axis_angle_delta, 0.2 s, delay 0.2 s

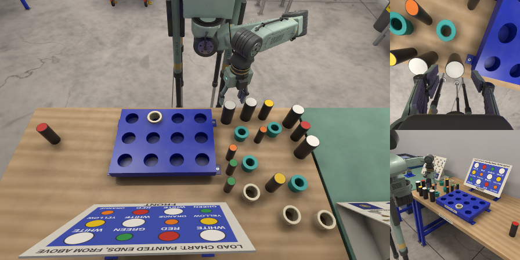R 530 91 146, 0 0 -100, 26 -96 0, 71. Base. Camera 1078 -81 770, -54 3 -84, 2 100 3

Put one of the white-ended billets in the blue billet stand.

position: 0.1 0.0 -1.3; rotation: 0.92 0.36 0.13 0.2; gripper: 6.6
